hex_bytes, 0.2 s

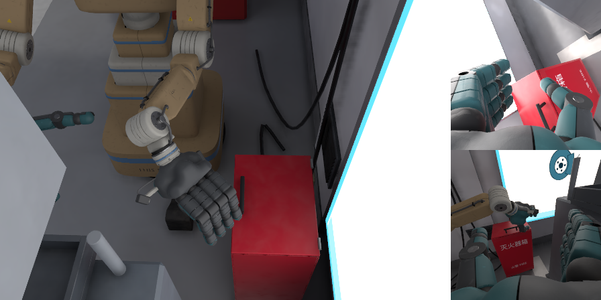R -396 699 511, 94 8 -32, -33 10 -94, 156, tips 0 -96 181, 43 93 184, 14 93 184, -14 93 184, -43 93 184. L -71 841 398, 49 69 -54, -56 72 41, 59, tips 0 44 181, 43 -41 184, 14 -41 184, -14 -41 184, -43 -41 184. Camera 1503, -4 81 58, 100 5 0

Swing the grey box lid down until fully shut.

done
